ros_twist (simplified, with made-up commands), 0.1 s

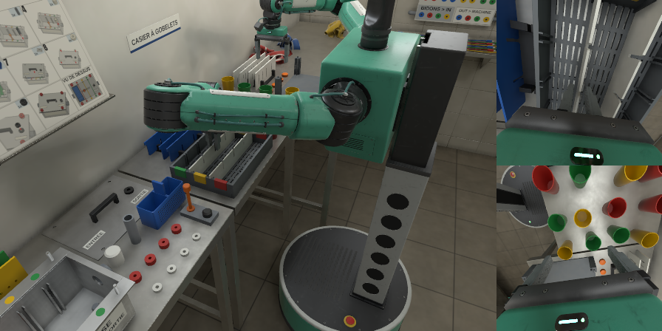R 475 -241 1108, -1 0 -100, 100 5 -1, 110. L 517 160 915, 0 0 -100, -100 -4 0, 22. Base. Camera -105 993 1618, 40 -68 -61, -88 -48 -4

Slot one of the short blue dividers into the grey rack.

right_twist: {linear: {x: 0.000, y: 0.000, z: 0.000}, angular: {x: 0.00, y: 0.00, z: 0.00}}
right_gripper: {position: 0.110}
left_twist: {linear: {x: 0.035, y: -0.008, z: 0.174}, angular: {x: 0.00, y: 0.00, z: 0.00}}
left_gripper: {position: 0.022}
cmd_vel: {linear: {x: 0.000, y: 0.000}, angular: {z: 0.00}}
